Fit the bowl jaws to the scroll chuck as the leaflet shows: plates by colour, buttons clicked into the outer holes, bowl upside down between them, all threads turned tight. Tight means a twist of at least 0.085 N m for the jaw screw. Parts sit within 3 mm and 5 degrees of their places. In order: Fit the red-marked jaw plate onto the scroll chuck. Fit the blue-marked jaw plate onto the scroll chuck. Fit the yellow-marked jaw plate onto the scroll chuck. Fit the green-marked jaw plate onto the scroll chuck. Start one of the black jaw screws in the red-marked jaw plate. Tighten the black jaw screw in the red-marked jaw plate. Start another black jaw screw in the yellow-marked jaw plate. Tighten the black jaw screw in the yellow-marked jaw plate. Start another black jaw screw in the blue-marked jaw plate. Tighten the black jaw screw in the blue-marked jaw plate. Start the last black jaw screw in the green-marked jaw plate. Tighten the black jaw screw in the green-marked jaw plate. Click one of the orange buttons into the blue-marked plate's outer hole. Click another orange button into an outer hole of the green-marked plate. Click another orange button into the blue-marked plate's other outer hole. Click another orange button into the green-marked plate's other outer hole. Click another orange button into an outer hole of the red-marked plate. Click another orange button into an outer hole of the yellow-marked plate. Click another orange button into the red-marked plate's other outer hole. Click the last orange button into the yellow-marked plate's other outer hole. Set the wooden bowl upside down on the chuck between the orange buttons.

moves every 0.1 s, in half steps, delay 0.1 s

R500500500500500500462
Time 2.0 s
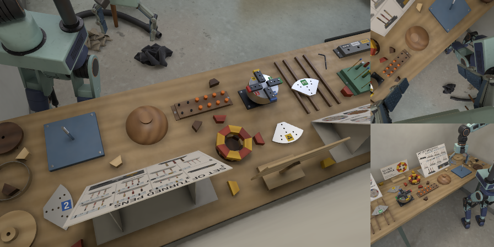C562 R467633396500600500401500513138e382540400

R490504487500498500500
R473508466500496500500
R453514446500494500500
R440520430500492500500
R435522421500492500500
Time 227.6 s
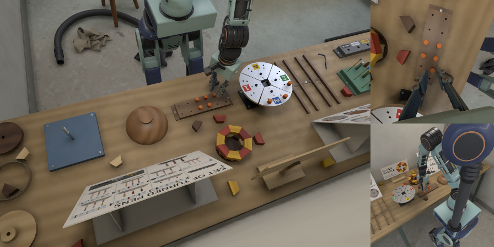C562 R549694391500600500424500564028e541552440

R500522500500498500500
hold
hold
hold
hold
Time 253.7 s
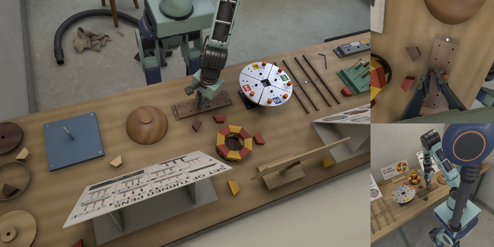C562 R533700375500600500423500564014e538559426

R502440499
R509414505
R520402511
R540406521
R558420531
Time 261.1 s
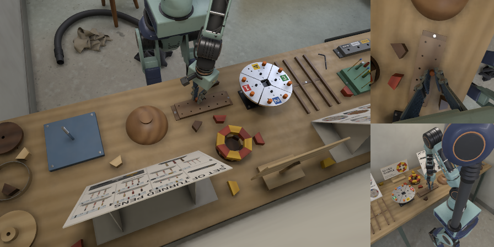C562 R530700384500600500423500564015e536555430

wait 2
R500472500
R503440501
R509412505
R520400511
R540406521
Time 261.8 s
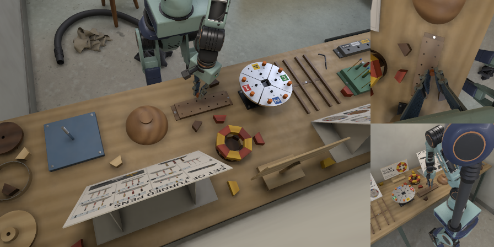C562 R531688384500600499423501564014e533549439

R560420532
R581442543
R590466549
R598484552
R601494553
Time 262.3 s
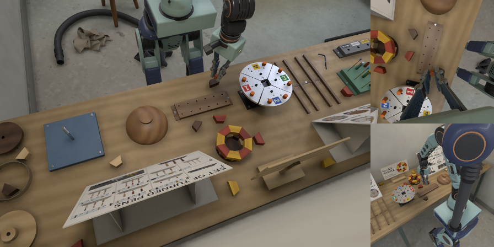C562 R548670394500600499423500564014e526542456

R599500554
R596502553
R593502550
R582504546
R555514530
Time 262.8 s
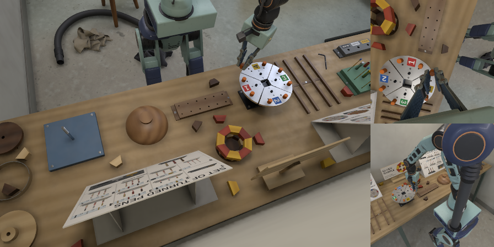C562 R574669408499600500423500564014e533543461

R525524513
R508520503
hold
hold
hold
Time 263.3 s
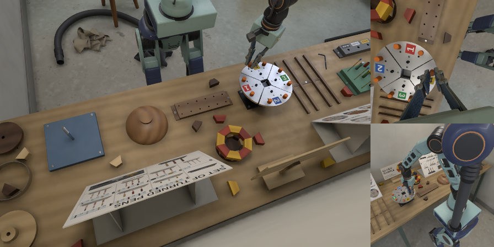C562 R581673412500600500423500564014e538545462

hold
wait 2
R504512505
R508522507
R507524506
R503520501
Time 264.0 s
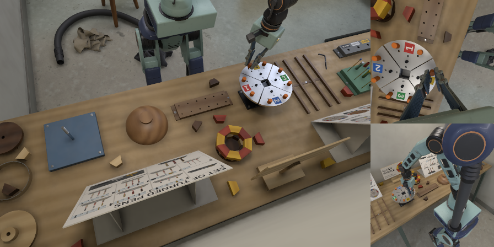C562 R582675413500600500423500564014e540546462

R500518500
R500520500
R500518500
hold
R500504500
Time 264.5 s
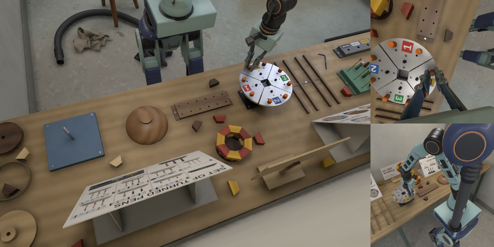C562 R583678414500600500423500564014e542547461

R500496500
R500494500
hold
hold
R500500500
hold
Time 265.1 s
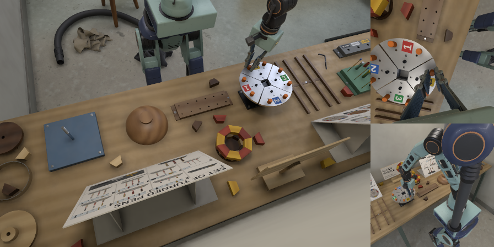C562 R583678414500600500423500564014e542547461

hold
hold
R500500500500500500513
hold
hold
hold
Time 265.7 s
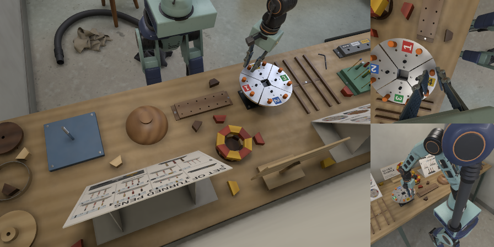C562 R583678414500600500423500564028e542547461

hold
hold
R495470498
R483446492500500500540
R451456474500500500540
R420484455500500500540
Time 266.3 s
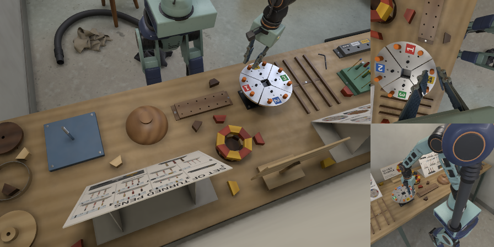C562 R580671412500600500423500564032e537544462

R403496445500500500539
R400498444
R401500446
R401502446
R403502445
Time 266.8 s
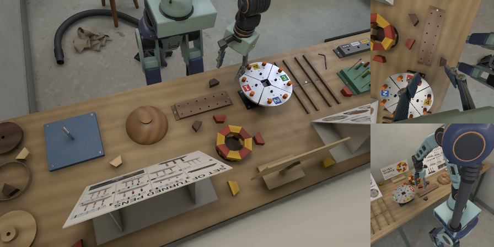C562 R554670398501600500423501564075e527542458

R400500444
R403500445
R404500447
R403500445
R403500445e503514457
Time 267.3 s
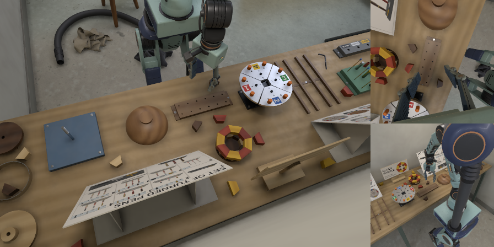C562 R528670383501600500423501564075e524543450

R404502447
R403502445
R403500445
R400500444
R403500445
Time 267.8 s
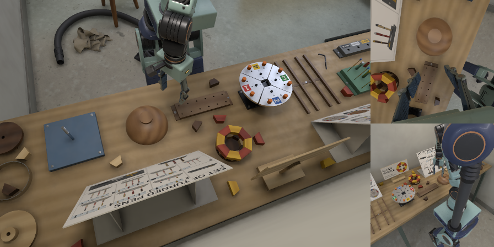C562 R502670368501600500423501564075e522547436

R404504447
R415518453
R433536462500500500500
R462542478
R485538491
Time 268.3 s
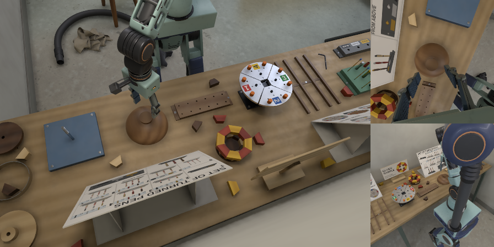C562 R479675355501600501423500564075e515556419

R500522500
hold
R500500500
hold
hold
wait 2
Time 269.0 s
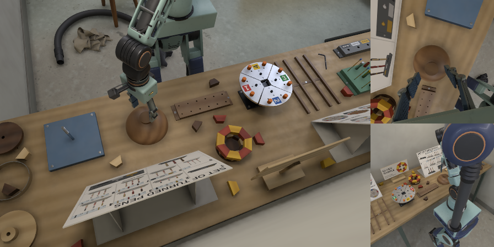C562 R479679355501600500423500564075e514558416

R504516498
R505532498
R504540498
R504538500
R503532501
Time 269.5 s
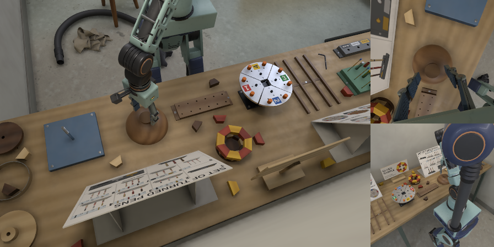C562 R479685354501600500423500564075e514560413

R500522500
R500512500
hold
hold
R500498500500500500460
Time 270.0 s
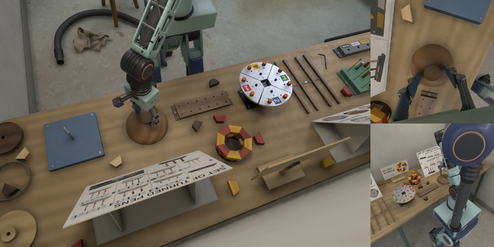C562 R480690354500600500423500564075e514563411

R500500500500500500460
R500500500500500500460
R500500500500500500466
hold
hold
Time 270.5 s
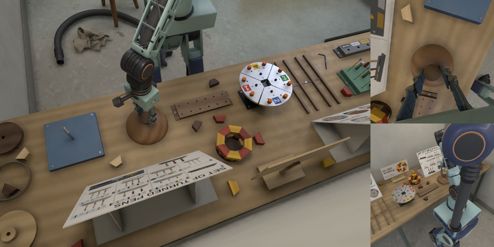C562 R480690354500600500423500564049e514563411

hold
hold
R500472500
R500440500e511476530
R504410500
R512398503
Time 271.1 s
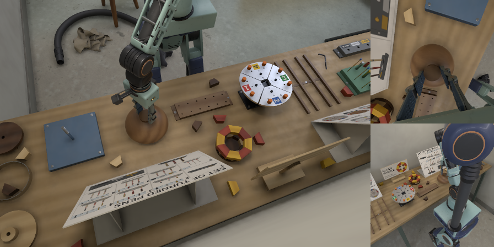C562 R480684354500600500423500564049e515560414

R528398509501498502500
R547406516
R570424523501496502500
R586442529500494500500
R597466535502494499500
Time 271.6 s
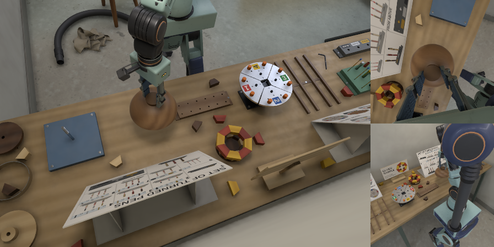C562 R490659358500600499422500563049e518549431

R603482535502494499500
R605494534502494499500
R606498536501492497500
R604500536501492497500
R604500536500494500500
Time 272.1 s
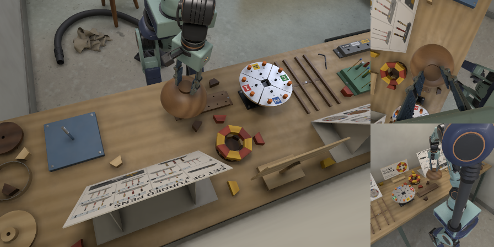C562 R517654367500600500418500558049e521544445

R606498536500494500500
R607500537501494497500
R604500536501494497500
R603498535500492500500
R608498535500492500500e533506514
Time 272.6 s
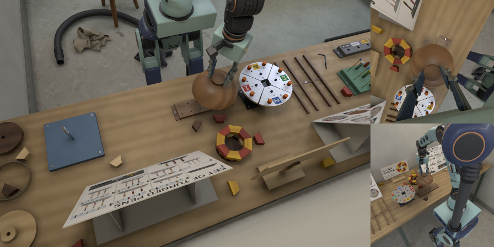C562 R545654377500600500415500553049e524542452

R607500537501494497500
R604500536501494497500
R604498536500494500500
R606500536500492500500
R603500535499492498500
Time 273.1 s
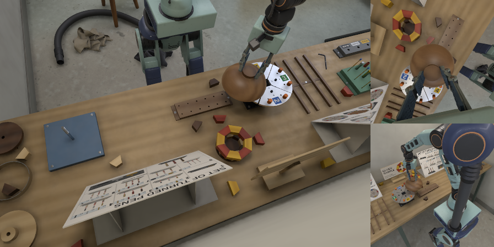C562 R574654387499600500412499548049e534545454

R596500533501494497500
R586502529501496497500
R557514520499496498500
R528524509
R507518501
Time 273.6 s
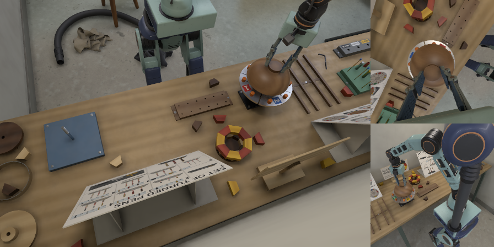C562 R598655396499600500410500543049e544549455

R500506500
hold
hold
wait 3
R501500502
R503504501
